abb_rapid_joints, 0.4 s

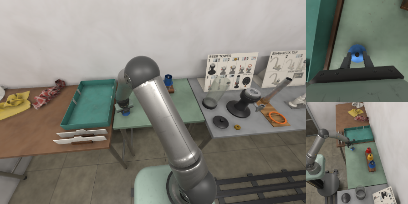R joints -31 42 1 104 -11 19 20, 529 296 28, 24 10 -97, 37 -93 0, 35. Torso joints 517. Base. Camera 9 143 725, 64 -6 -76, -9 -100 0
MoveAbsJ [-31.0,42.4,1.5,104.2,-10.7,18.8,20.0], vmax, fine, tool0;
g_MoveTo 35.5;
Set_torso [517.2];
Set_base [0.0,0.0,0.0];

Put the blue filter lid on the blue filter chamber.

g_MoveTo 7.4;
Set_base [0.0,-0.1,0.0];
